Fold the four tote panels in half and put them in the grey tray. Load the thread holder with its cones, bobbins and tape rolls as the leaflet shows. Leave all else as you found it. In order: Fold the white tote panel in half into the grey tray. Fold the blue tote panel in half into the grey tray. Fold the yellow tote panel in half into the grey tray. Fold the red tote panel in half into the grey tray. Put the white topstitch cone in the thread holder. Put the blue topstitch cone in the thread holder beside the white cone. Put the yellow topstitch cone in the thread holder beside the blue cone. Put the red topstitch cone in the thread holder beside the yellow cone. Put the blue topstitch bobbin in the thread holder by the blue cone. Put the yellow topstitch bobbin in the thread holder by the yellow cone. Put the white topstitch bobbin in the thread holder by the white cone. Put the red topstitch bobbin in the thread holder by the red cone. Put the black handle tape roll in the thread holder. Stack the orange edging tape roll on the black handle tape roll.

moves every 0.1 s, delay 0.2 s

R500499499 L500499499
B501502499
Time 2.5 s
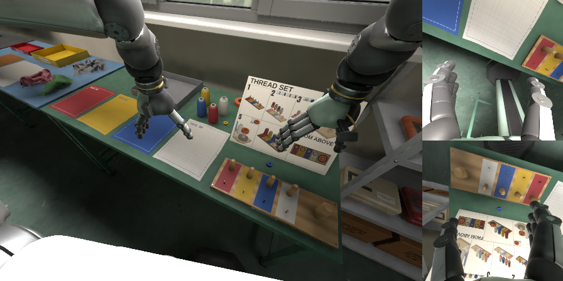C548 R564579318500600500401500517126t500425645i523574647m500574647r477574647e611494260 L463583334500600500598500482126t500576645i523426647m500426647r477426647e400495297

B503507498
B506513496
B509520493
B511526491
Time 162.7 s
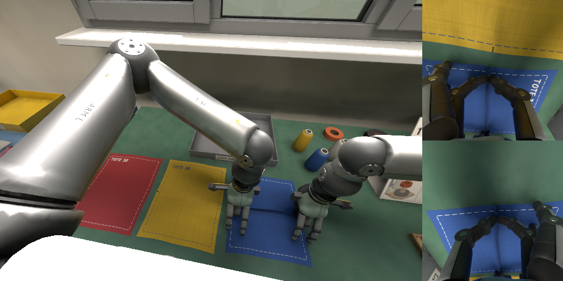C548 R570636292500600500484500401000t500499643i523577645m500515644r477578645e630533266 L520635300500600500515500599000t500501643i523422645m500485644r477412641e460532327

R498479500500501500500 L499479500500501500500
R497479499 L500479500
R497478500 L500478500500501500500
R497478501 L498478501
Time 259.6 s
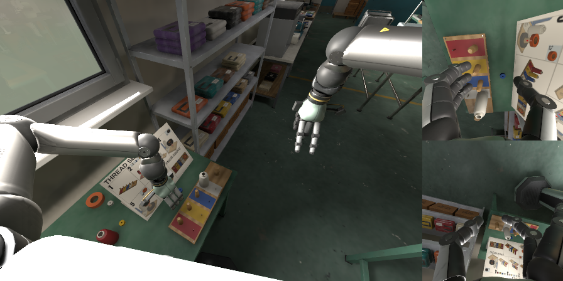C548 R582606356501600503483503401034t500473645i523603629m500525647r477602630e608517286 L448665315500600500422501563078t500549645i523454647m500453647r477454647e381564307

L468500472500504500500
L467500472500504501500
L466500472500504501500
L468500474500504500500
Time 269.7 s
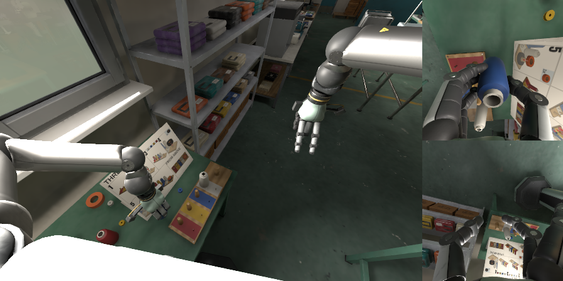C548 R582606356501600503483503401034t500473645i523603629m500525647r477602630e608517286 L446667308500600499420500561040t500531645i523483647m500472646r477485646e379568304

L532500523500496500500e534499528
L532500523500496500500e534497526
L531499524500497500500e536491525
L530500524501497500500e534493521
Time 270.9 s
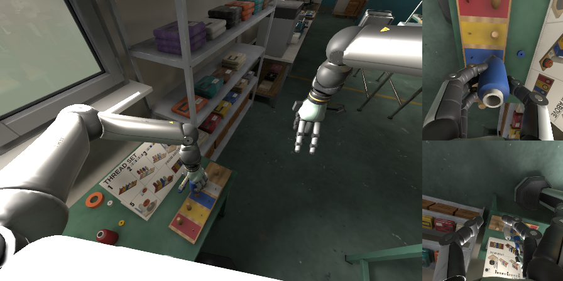C548 R582606356501600503483503401034t500473645i523603629m500525647r477602630e607517285 L480670335500600500414500551040t500531645i523483647m500472646r477485646e414568325

hold
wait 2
L498499499
hold
hold
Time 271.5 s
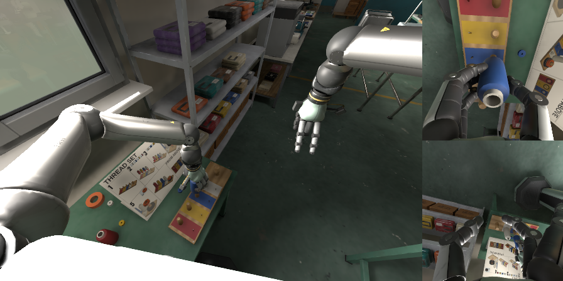C548 R582606356501600503483503401034t500473645i523603629m500525647r477602630e607517285 L480670335500600499414500551040t500531645i523483647m500472646r477485646e414568325

L499499499
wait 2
L500500499
L500502499
L500504499
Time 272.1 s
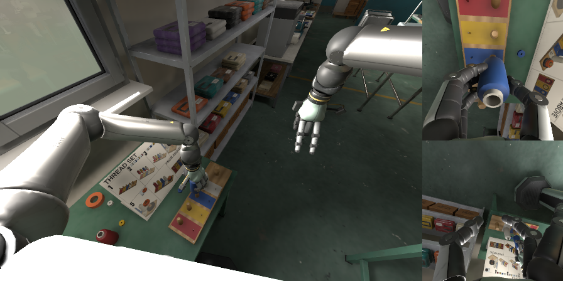C548 R582606356501600503483503401034t500473645i523603629m500525647r477602630e608517285 L480670335500600499414500551040t500531645i523483647m500472646r477485646e414569325

L500505499
L500505499501500500500
L500504499
L499504498
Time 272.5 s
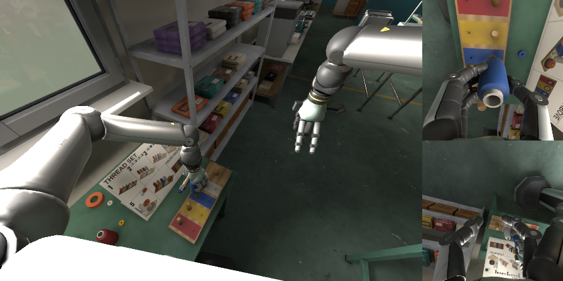C548 R582606356501600503483503401034t500473645i523603629m500525647r477602630e608517285 L480672336500600500414500551040t500531645i523483647m500472646r477485646e415570325

L499505498
L499505499
L500504499
L500504499
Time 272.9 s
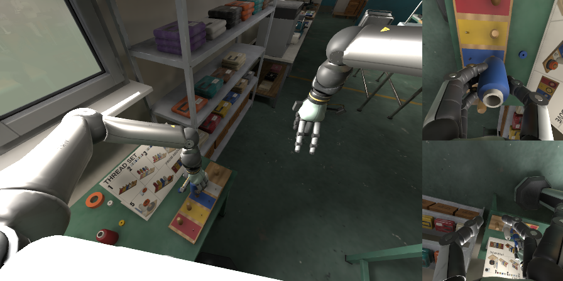C548 R582606356501600503483503401034t500473645i523603629m500525647r477602630e608517285 L480675335500600500414500551040t500531645i523483647m500472646r477485646e415571325

L500504499
L500505499
L500505499
L500504499
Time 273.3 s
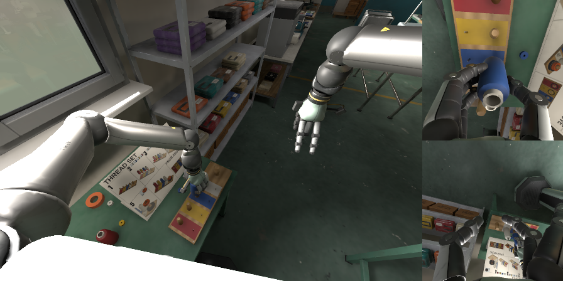C548 R582606356501600503483503401034t500473645i523603629m500525647r477602630e607517285 L480677336500600500414500551040t500531645i523483647m500472646r477485646e415573325

L500504499
L499505498
L499505498
L500504499
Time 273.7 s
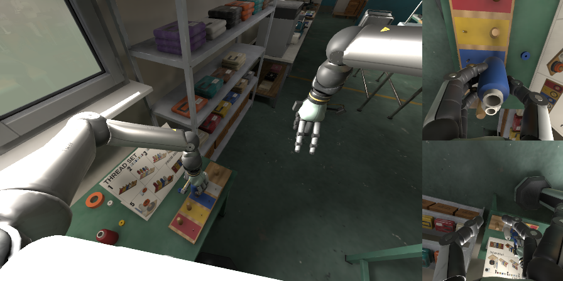C548 R582606356501600503483503401034t500473645i523603629m500525647r477602630e607517285 L480680335500600500414500551040t500531645i523483647m500472646r477485646e416574325

L500504499
L499504499
L499505499
L500505499
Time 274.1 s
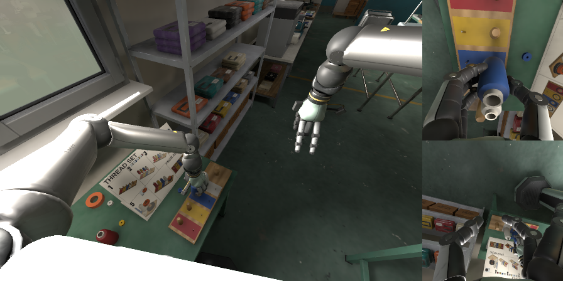C548 R582606356501600503483503401034t500473645i523603629m500525647r477602630e607517285 L480682335500600500414500551040t500531645i523483647m500472646r477485646e416576324

L500504499
L499504499
L499505499
L500505499
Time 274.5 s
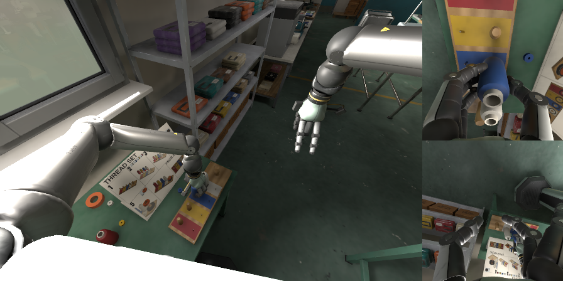C548 R582606356501600503483503401034t500473645i523603629m500525647r477602630e607517285 L480685335500600500414500551040t500531645i523483647m500472646r477485646e417577324

L500504499
L500504499
L499505499
L499505499
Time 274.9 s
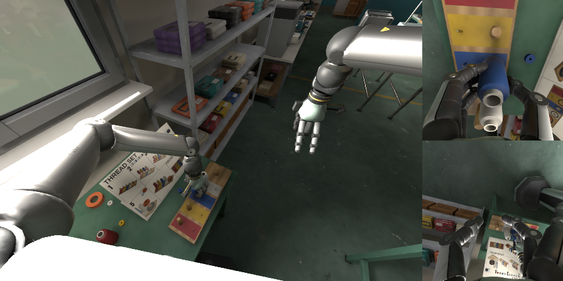C548 R582606356501600503483503401034t500473645i523603629m500525647r477602630e608517285 L480687336500600500414500551040t500531645i523483647m500472646r477485646e417578324

L500504499
L500499499
hold
hold
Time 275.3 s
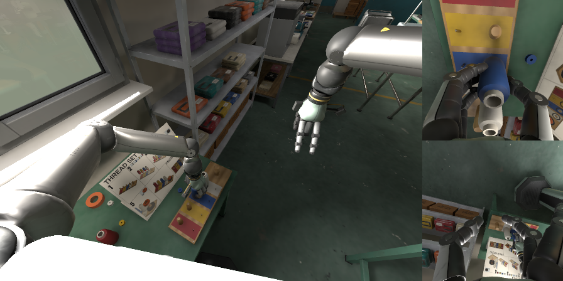C548 R582606356501600503483503401034t500473645i523603629m500525647r477602630e608517286 L480688336500600500414500551040t500531645i523483647m500473646r477485646e417579324

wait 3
Lt500488497i500507498m500506499r500505499
Lt500496499i500502499m500502499r500502499
Lt500501500i500499500m500499500r500499500
L500500498
Li500499500m500499500r500499500
Lt500501500i500499500m500499500r500499500
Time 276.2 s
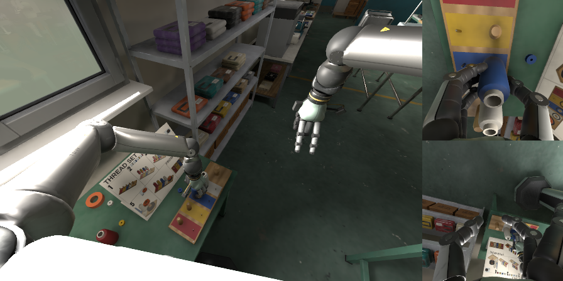C548 R582606356501600503483503401034t500473645i523603629m500525647r477602630e607517286 L480688336500600500414500551043t500533645i523482647m500472646r477484646e417579324

Lt500503500i500496500m500497500r500497500
Lt500507500i500490500m500493500r500490500
Lt500511500i500482500m500490501r500481500
Lt500512500i500481500m500488500r500479500
Lt500512500i500483500m500488500r500481500
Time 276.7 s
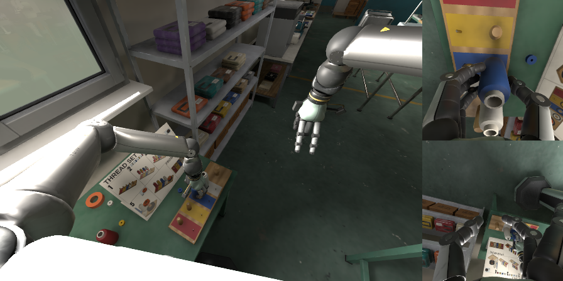C548 R582606356501600503483503401034t500473645i523603629m500525647r477602630e607517286 L480688335500600500414500551054t500538645i523473647m500466646r477476647e417579324

Lt500509500i500488500m500490500r500486500
Lt500505500m500494500r500492500
Lt500502500m500498500
Lt500499500m500501500
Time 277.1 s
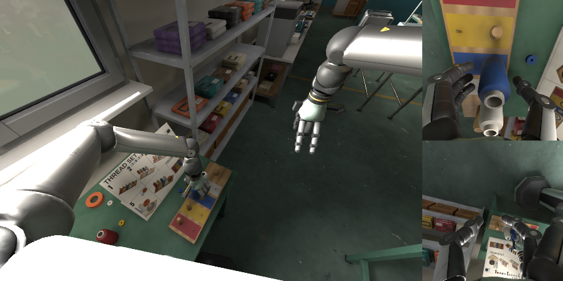C548 R582606356501600503483503401034t500473645i523603629m500525647r477602630e607517286 L480688335500600500414500551077t500549645i523456647m500454647r477456647e417579324

Lt500498500
hold
Lt500498500m500501500
L499498499
L499492499
L500484499
L500475499
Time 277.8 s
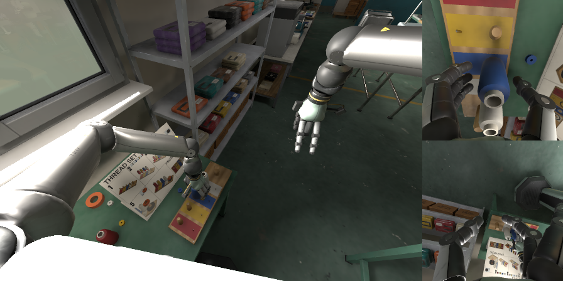C548 R582606356501600503483503401034t500473645i523603629m500525647r477602630e607517285 L480687335500600500414500551075t500547645i523455647m500454647r477455647e417578324

L499469499
L495464497
L491463493
L486473488499499500500
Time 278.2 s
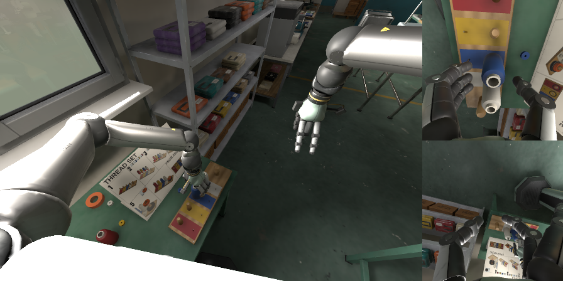C548 R582606356501600503483503401034t500473645i523603629m500525647r477602630e607517285 L479674335500600501414500551075t500547645i523455647m500455647r477455647e413572324

L480485484e481488495
L473493480500499500500e477485493
L468494476500498500500e471485489
L463495473e466491483
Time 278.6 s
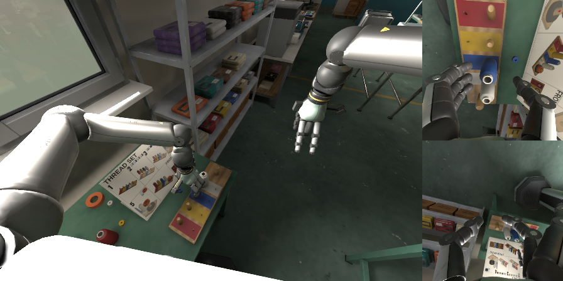C548 R582606356501600503483503401034t500473645i523603629m500525647r477602630e607517285 L471666329500600500413500550075t500547645i523455647m500455647r477455647e404565322

L461496471e462495478
L461497471500499500500
L461498473
L463499475499499500500
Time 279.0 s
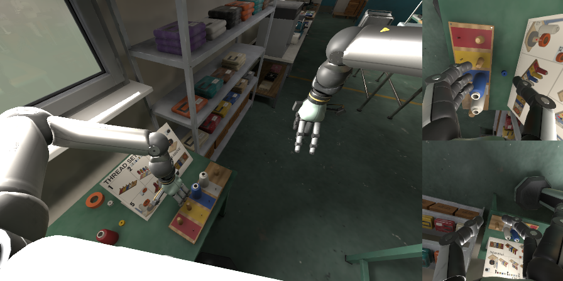C548 R582606356501600503483503401034t500473645i523603629m500525647r477602630e608517286 L454664317501600500413500548075t500547645i523455647m500455647r477455647e387563313

L465499476499498500500
L465500477500498501500
L465500478500498501500
L464500478500498500500
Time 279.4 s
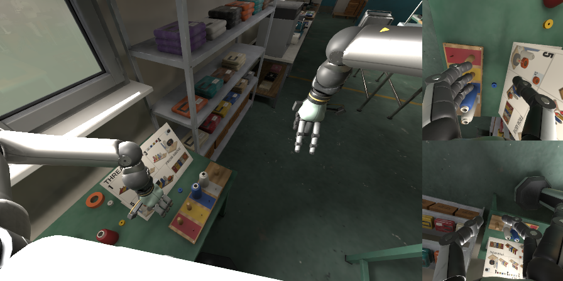C548 R582606356501600503483503401034t500473645i523603629m500525647r477602630e608517286 L438664307500600500411500547075t500547645i523455647m500455647r477455647e372561298

L465500478500498500500
L465500478500498500500
L463500479500498500500
L464500481500498500500
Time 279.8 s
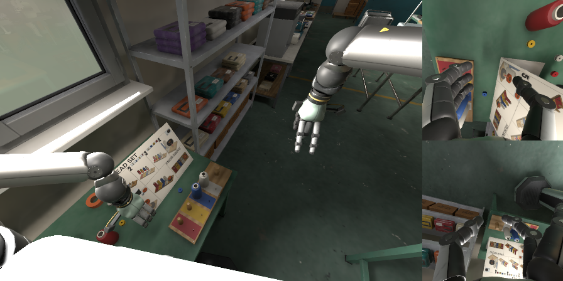C548 R582606356501600503483503401034t500473645i523603629m500525647r477602630e608517286 L422665298500600500410500544075t500547645i523455647m500455647r477455647e360559276

L463501481500498501500
L464501482500498501500
L463501483500498500500
L462500484500498500500e499490454
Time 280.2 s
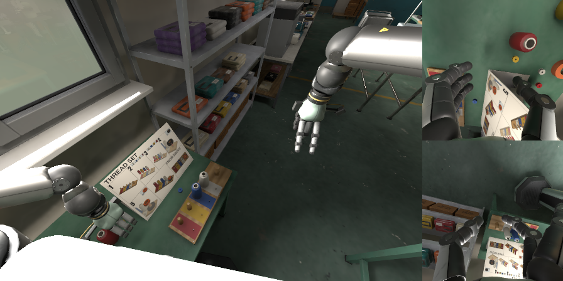C548 R582606357501600503483503401034t500473645i523603629m500525647r477602630e608517286 L406666290500600500409500541075t500547645i523455647m500455647r477455647e354554254

L462500485e502491458
L461501486500498500500e503491464
L459501487e504492468
L460501488500499501500e504495474
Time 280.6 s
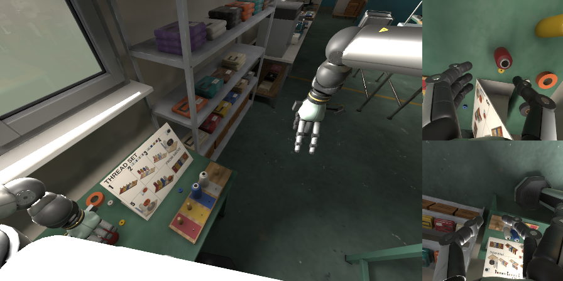C548 R582606357501600503483503401034t500473645i523603629m500525647r477602630e608517287 L388666284501600500408501539075t500547645i523455647m500455647r477455647e354549235

L460501489500498501500
L460502490
L461502491501499500500
L462502492
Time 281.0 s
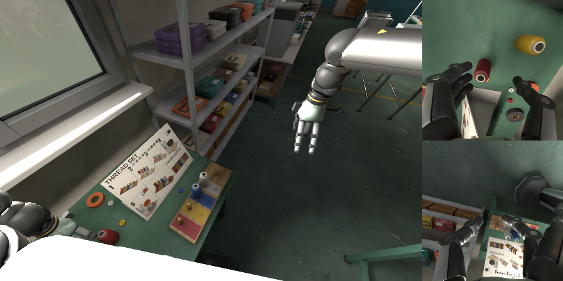C548 R582607357501600503483503401034t500473645i523603629m500525647r477602630e608518287 L370668280500600499407500537075t500547645i523455647m500455647r477455647e356547225

L462505492500499501500e501501497
L462513493e499506503
L464520495
L476526498
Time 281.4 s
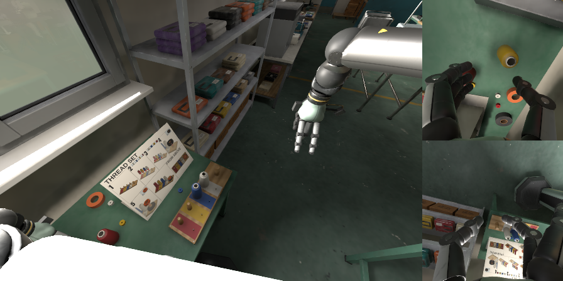C548 R582606357501600503483503401034t500473645i523603629m500525647r477602630e608517287 L353670277500600500406500535075t500547645i523455647m500455647r477455647e356546223

L488531498
L497532498
L500530498
L501525498e497507529
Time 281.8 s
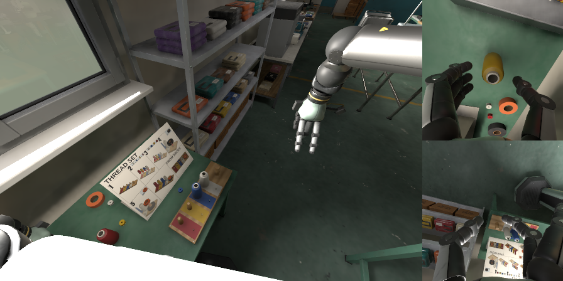C548 R582605357501600503483503401034t500473645i523603629m500525647r477602630e608517286 L346684276500600500407500536075t500547645i523455647m500455647r477455647e355551233

L501519499e498503528
L501510498e499502518
hold
hold
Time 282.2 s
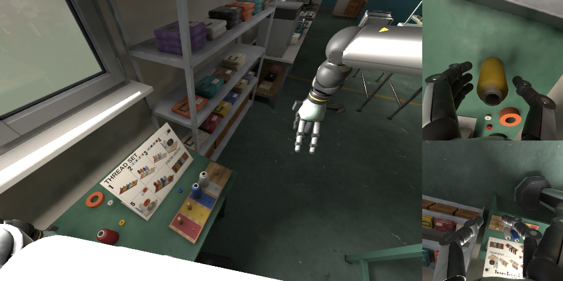C548 R582606357501600503483503401034t500473645i523603629m500525647r477602630e608517286 L346693276500600500407500536075t500547645i523455647m500455647r477455647e354553243

hold
hold
hold
L502499500
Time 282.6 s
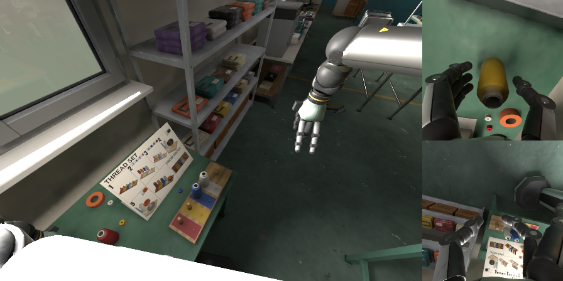C548 R582606357501600503483503401034t500473645i523603629m500525647r477602630e608517287 L346693276500600500407500535075t500547645i523455647m500455647r477455647e354553243

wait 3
Lt500497500i500503500m500503500r500504500
Lt500496500i500505500m500505500r500505500
Lt500495500m500505500r500505500
Lt500496500i500505500m500505500r500505500
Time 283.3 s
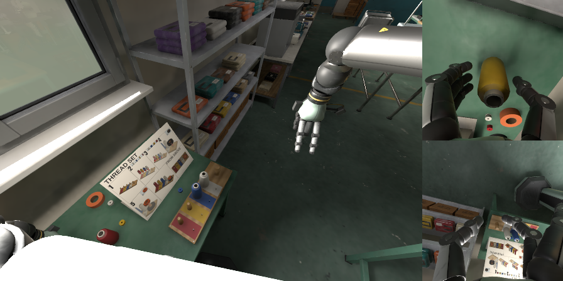C548 R582606357501600503483503401034t500473645i523603629m500525647r477602630e608517286 L346693277500600500407500535073t500546645i523456647m500456647r477457647e354553243

Lt500495500i500505500m500505500r500505500
Lt500495500i500505500m500505500r500505500
Lt500495500i500505500m500505500r500505500
Lt500495500i500505500m500505500r500505500
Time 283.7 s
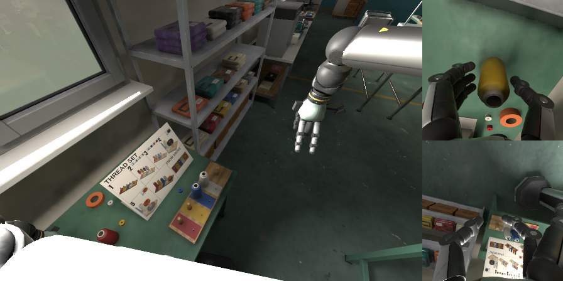C548 R582606357501600503483503401034t500473645i523603629m500525647r477602630e608517286 L346693276500600500407500535062t500541645i523462647m500461647r477462647e354553243

Lt500495500i500505500m500505500r500505500
Lt500495500i500505500m500505500r500505500
Lt500495500i500505500m500505500r500505500
Lt500495500i500506500m500505500r500505500
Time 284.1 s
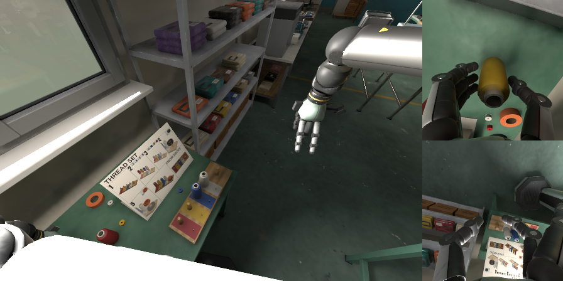C548 R582606357501600503483503401034t500473645i523603629m500525647r477602630e608517286 L346693276500600500407500535052t500536645i523467647m500467647r477468647e354553243

Lt500495500i500506500m500505500r500505500
Lt500495500i500506500m500505500r500505500
Lt500500499i500506500m500501500r500505500
Li500506500r500505500
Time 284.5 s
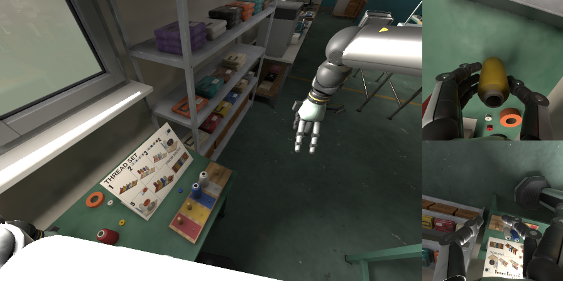C548 R582606357501600503483503401034t500473645i523603629m500525647r477602630e608517286 L346693276500600500407500535043t500532645i523474647m500471647r477473647e354553243

Li500506500r500505500
Li500506500r500505500
Li500506500r500505500
L501499499t500500501i500506500r500505500
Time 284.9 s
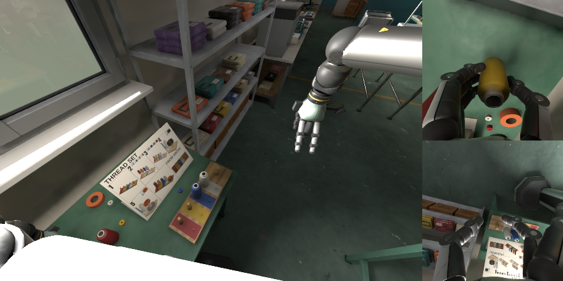C548 R582606357501600503483503401034t500473645i523603629m500525647r477602630e608517286 L346693276500600500407500535044t500533645i523480647m500471647r477479647e354553243

Li500501500r500505500
Li500500499r500505500
Lr500505500
Lt500497499i500504499m500502499r500501499
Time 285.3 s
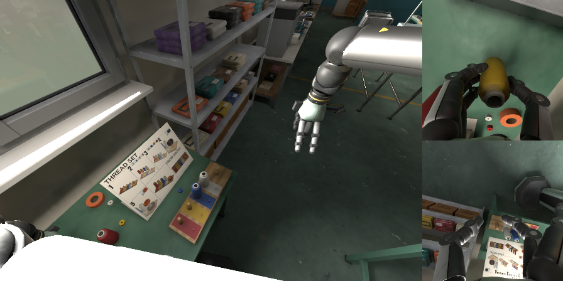C548 R582606357501600503483503401034t500473645i523603629m500525647r477602630e608517286 L346693276500600500407500535045t500534645i523483648m500472647r477484647e354553243

Lt500491498i500507498m500505499r500503498
Lt500487497i500508498m500506499r500504498
Lt500488497r500505498
Li500507498m500506499
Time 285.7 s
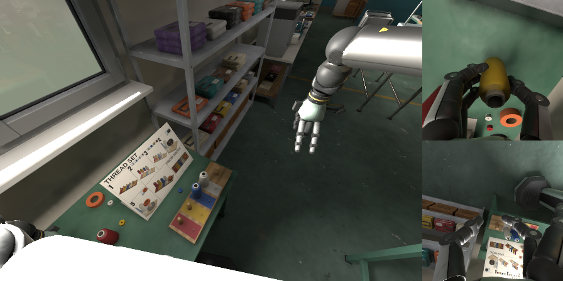C548 R582606357501600503483503401034t500473645i523603629m500525647r477602630e608517286 L346693276500600500407500535042t500533645i523484647m500473646r477486646e354553243

Li500508498r500506499
Lr500506498
Lt500488497
hold
Li500508497m500507498
L501495499t500487497
Re499500501 L501488499r500506498e500493495
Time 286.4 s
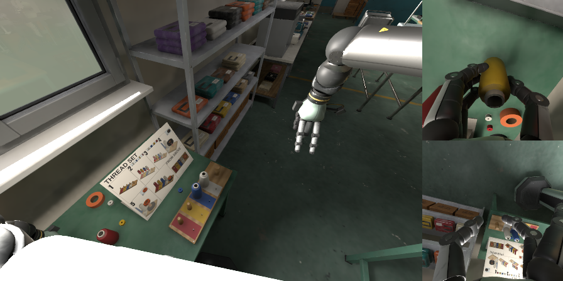C548 R582606357501600503483503401034t500473645i523603629m500525647r477602630e608517286 L346693276500600500406500535041t500532645i523484647m500473647r477486646e354553243

L502480499e501488489
L503473499t500486497i500509497
L507467501t500485496m500508498r500507498
L512462502500500499500
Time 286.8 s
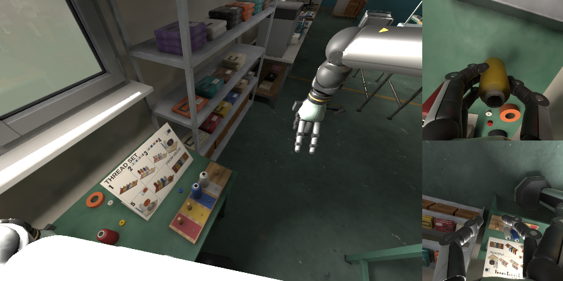C548 R582606357501600503483503401034t500473645i523603629m500525647r477602630e608517286 L347686276500600500407500535041t500532645i523484647m500474646r477486646e354549237

L517461503
L522462505500501500500
L526468506e504492486
L527477507500501500500e502496493
